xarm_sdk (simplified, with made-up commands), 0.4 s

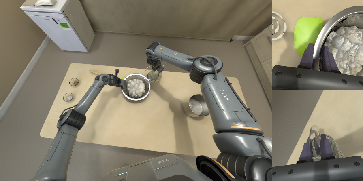R 610 -328 942, 14 -51 -85, -96 -27 0, 18. L 613 12 835, 29 -34 -89, -50 -85 16, 24. Base. Camera 214 -13 1612, 35 -9 -93, -24 -97 0
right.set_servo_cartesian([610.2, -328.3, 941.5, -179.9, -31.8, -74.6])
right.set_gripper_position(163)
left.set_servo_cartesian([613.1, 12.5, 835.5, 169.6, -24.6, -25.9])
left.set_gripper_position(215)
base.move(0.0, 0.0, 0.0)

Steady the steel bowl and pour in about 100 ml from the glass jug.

right.set_servo_cartesian([611.8, -328.1, 945.5, -179.9, -31.2, -74.7])
right.set_gripper_position(0)
left.set_servo_cartesian([615.3, 11.8, 836.4, 170.1, -24.6, -25.4])
left.set_gripper_position(0)
base.move(0.0, 0.1, 0.0)
